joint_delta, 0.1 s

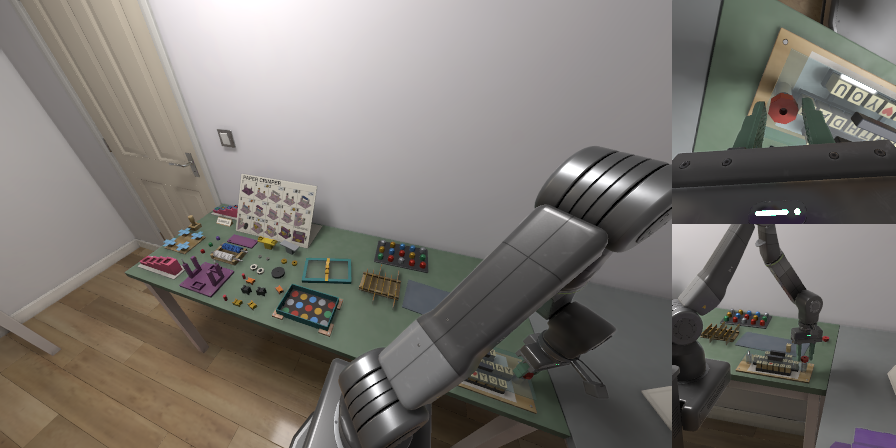R joints 47 45 98 0 37 -77, 316 -372 71, 0 0 -100, -49 87 1, 38. Torso joints 475. Base. Camera -87 27 751, 75 27 -60, 34 -94 0

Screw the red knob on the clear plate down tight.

R500499502497497242500 B500500500
